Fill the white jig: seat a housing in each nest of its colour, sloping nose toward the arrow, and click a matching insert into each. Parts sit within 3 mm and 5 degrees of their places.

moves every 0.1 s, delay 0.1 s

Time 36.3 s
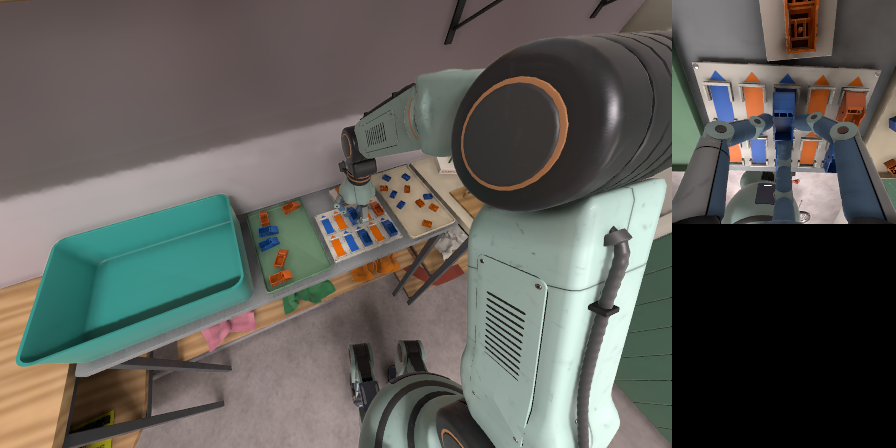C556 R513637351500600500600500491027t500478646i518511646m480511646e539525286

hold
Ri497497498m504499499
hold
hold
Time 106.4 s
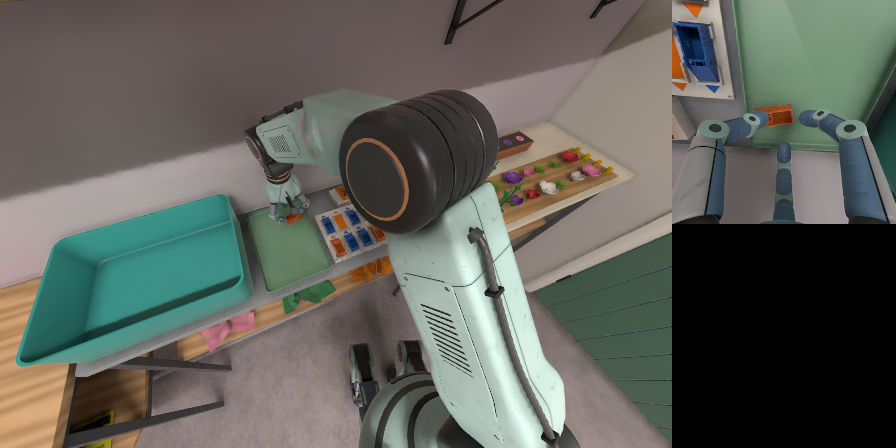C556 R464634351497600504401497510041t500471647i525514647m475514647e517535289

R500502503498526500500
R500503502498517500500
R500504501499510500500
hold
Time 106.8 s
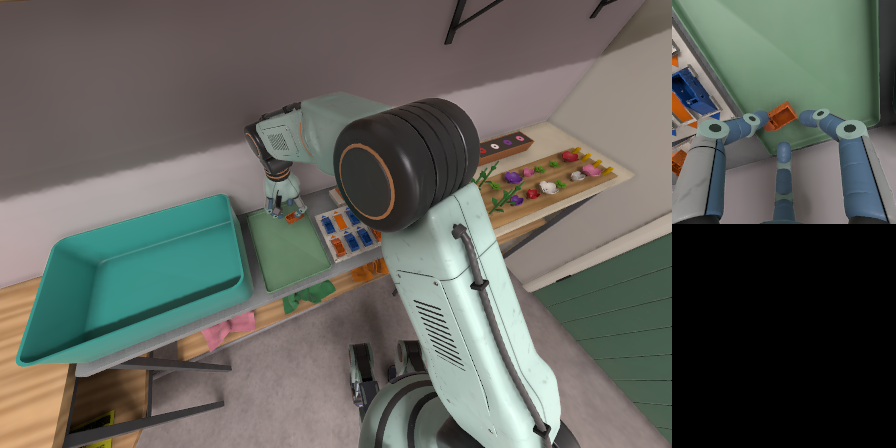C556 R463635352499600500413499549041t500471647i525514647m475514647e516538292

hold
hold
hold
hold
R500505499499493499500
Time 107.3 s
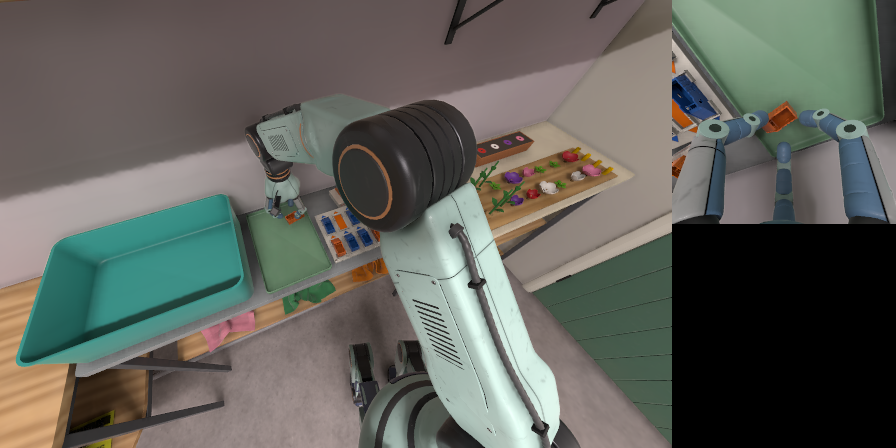C556 R463636352499600501414498551041t500471647i525514647m475514647e516538292

R500510499499487499500
R499514499500490499500
R500514499500496500500t500501500i499500500m501500500
R500510500t500505498i495497498m505497498
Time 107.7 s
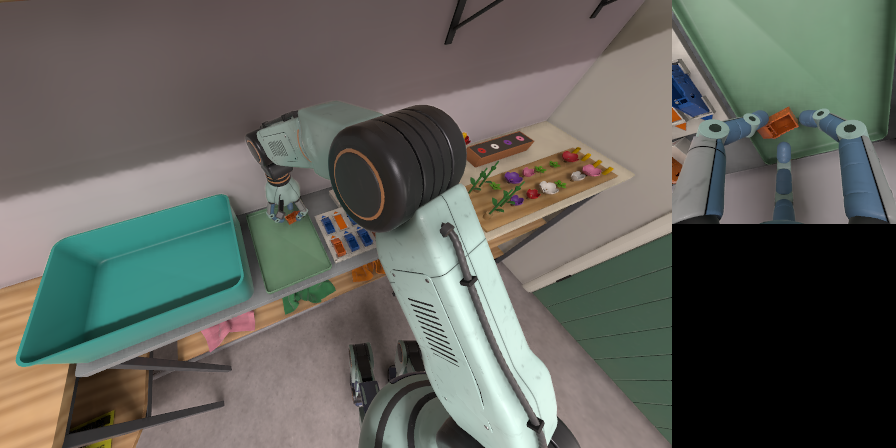C556 R463641352500600500408500540041t500471647i525514647m475514647e515541293

R500506501t500503500i497498500m503498500
R500503500t500503499i496498499m504498499
Rt500499501i501501501m499501501
Rt500500501i501500500m500500501
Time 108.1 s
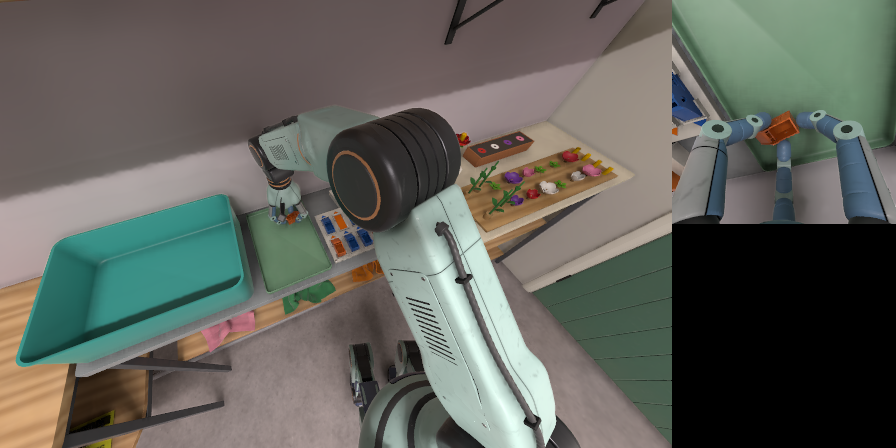C556 R463642352499600500408500540033t500475646i521512646m479512646e514541293

Rt500504501i497498501m503498501
Rt500505500i496498500
Rt500506500i496498500m505497500
Rt500506500i495497500m505497500
Rt500501500i498499500m501499500
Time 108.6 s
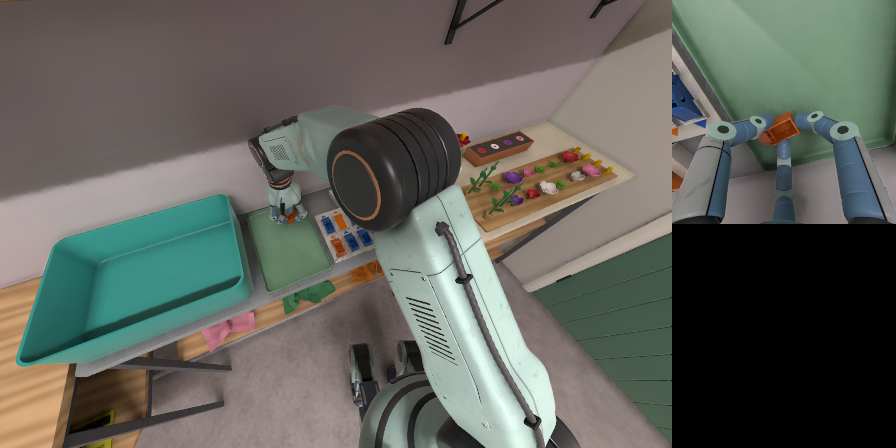C556 R463642352499600500408500540028t500478647i519511647m481511647e514541293

Rt500504498i495497498m505496497
Rt500505497i494496497m507495496
Rt500506497
Ri495497497
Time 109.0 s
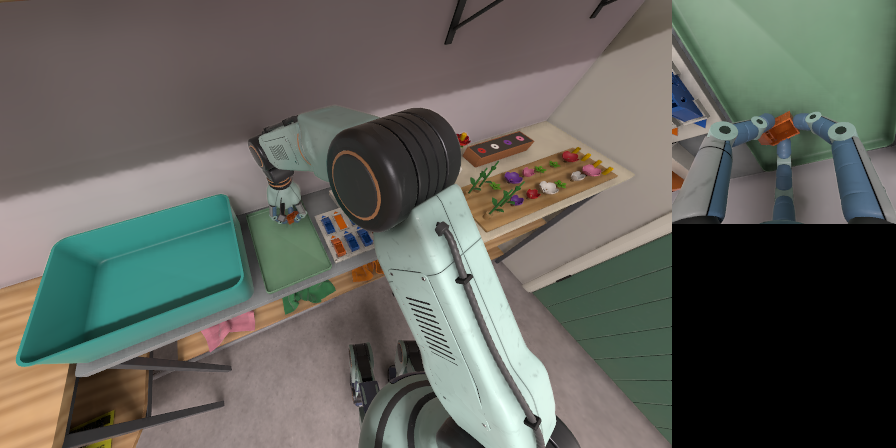C556 R463642352499600500408500540025t500479647i518510647m482511647e514541293

Rm506496497
hold
R500499500
R500494500
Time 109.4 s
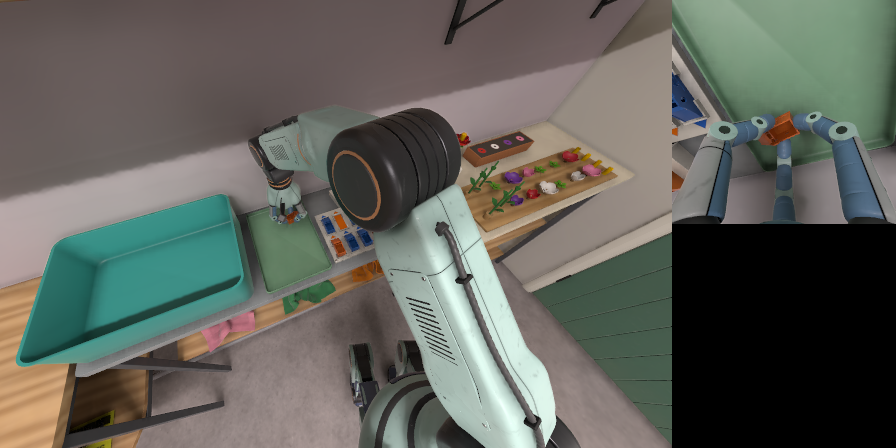C556 R463642352499600500408500540025t500480647i518510646m482511647e514541293

R501489500500499500500
R505484499500495500500
R512482498500488500500
R525486497500476499500
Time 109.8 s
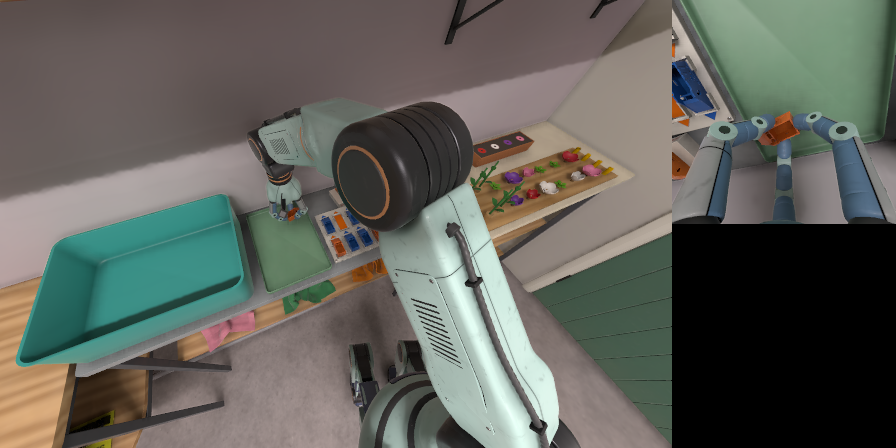C556 R466636351499600500405499531025t500480647i518510646m482511647e517538291

R537491495500465499500
R545496494499459500500
R549498493499455500500
R548501493500454499500
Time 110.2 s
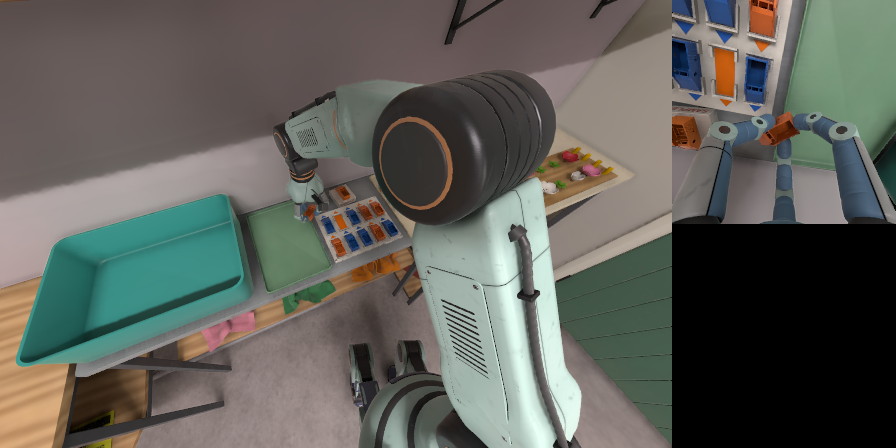C556 R484634349499600500404499474025t500480647i518510646m482511647e527529287

R546502493500454499500
R540504494500461499500
R531505496500470499500
R520506497499480499500
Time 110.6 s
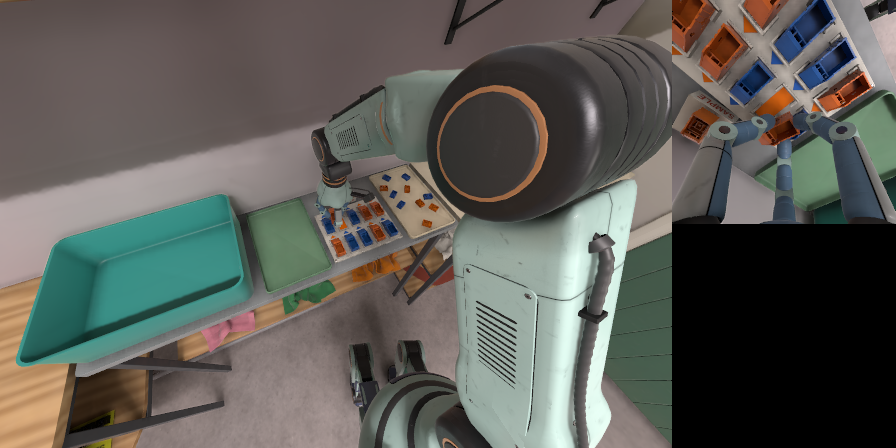C556 R500635347500600501430500428025t500480647i518510646m482511647e534525285

R509507499499490499500
R503505500500496499500t500504499i496499499m505495498
R501502500
Rt500504498
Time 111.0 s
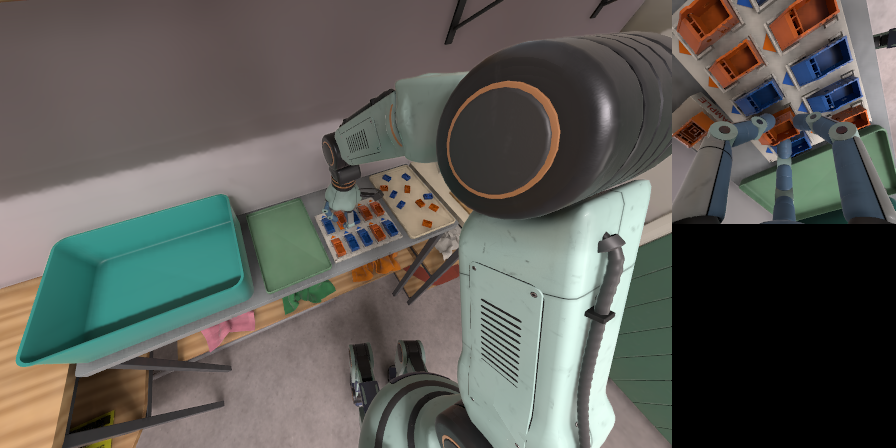C556 R504638347501600500441501419026t500479647i518510646m482511647e536524285

Rt500505498
hold
hold
R500504500501500500500i496497498
R500507500502499501500m506496497
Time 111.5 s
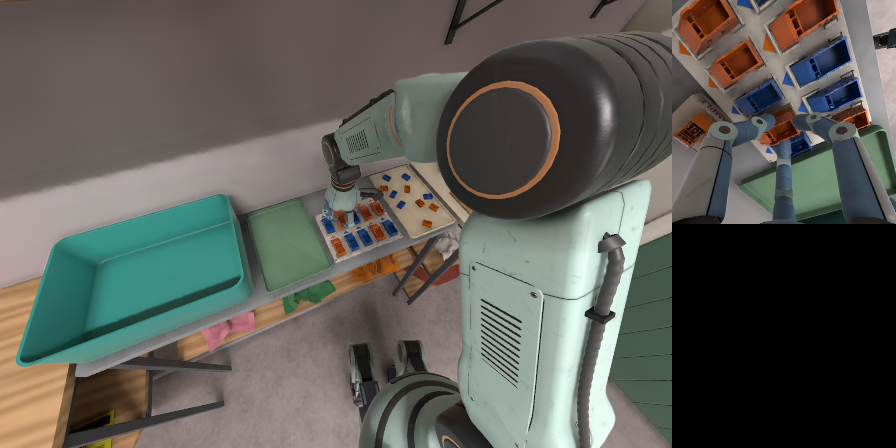C556 R504638347501600500441501419026t500480647i517511646m481511647e536524285

R500507500
R500506499
R500505499
R500503500
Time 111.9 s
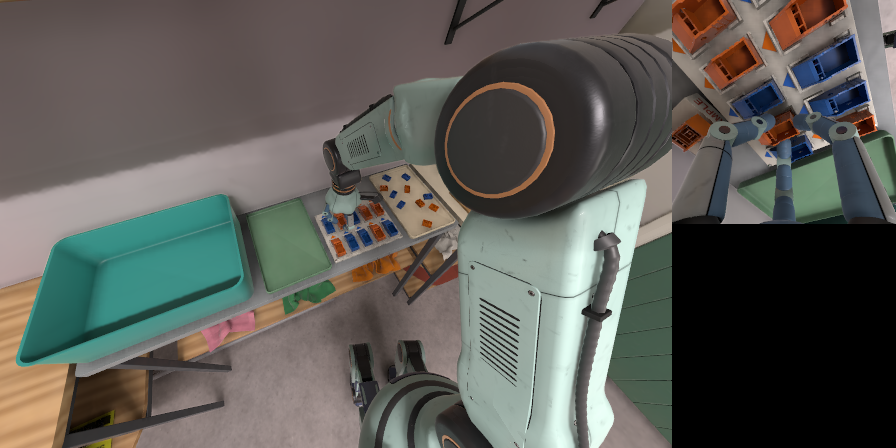C556 R504640347500600502442502419025t500480647i518510646m482511647e536525285

R500502500
hold
R500501500
hold
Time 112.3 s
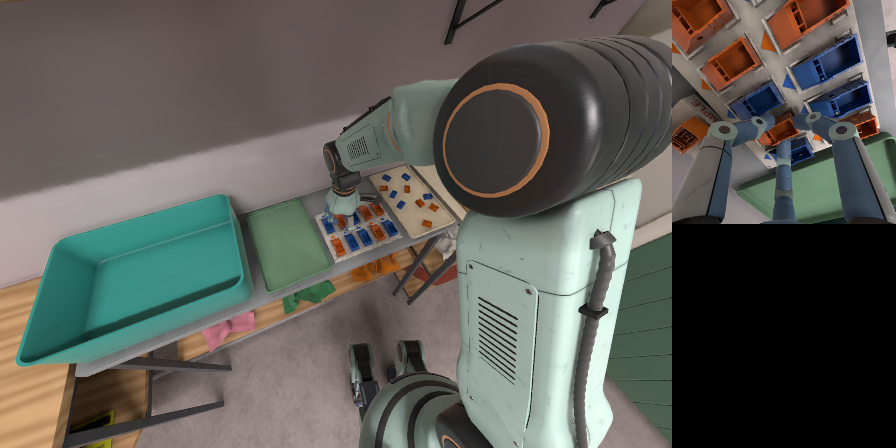C556 R504641347500600502442501419025t500479647i518510646m482510646e535525285

Rt500504498m504497498
Rt500501500i499499500m501499500
R500500500t500499500i501501500m499501500
R500499500t500497500i503502500m497502500
R500498500t500497500i503502500m497502500
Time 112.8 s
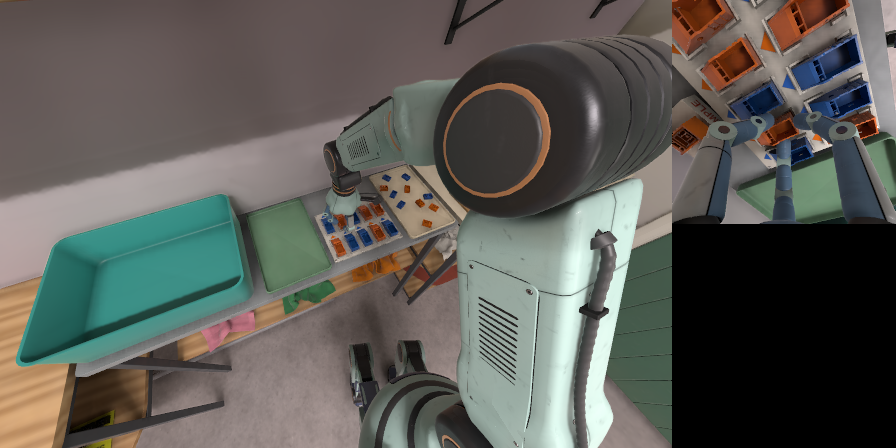C556 R504641347500600502442501419028t500477647i519511646m481511646e536525285

R499494500
R500489500t500499500m498501500
R502486501500501500500
R505485504500504500500m501500500
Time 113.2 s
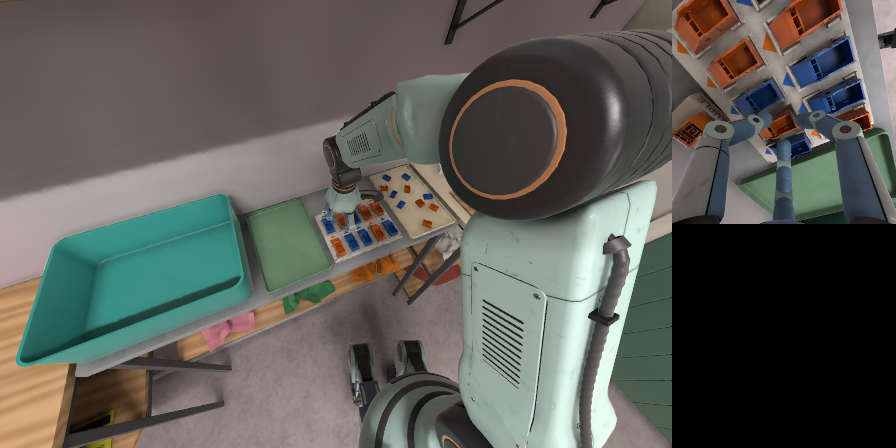C556 R504638347500600502442502419033t500475647i521512647m479512646e536524284

R514489510499511500500t500500499m501500500
R523493516500519501500
R533496522500527501500
R539498526500532500500
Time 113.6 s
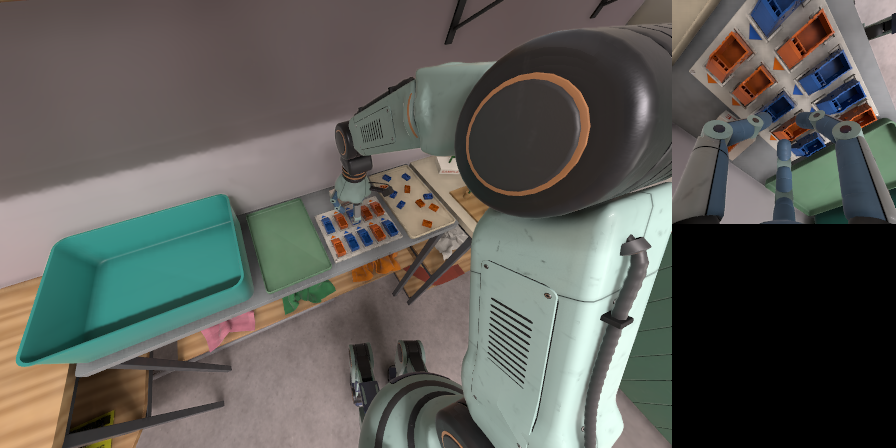C556 R514633354499600502422500438033t500475646i521512647m479512646e540523285

R542500528500533500500
R543500529500535500500
R543500529500535500500
R543501529500535500500
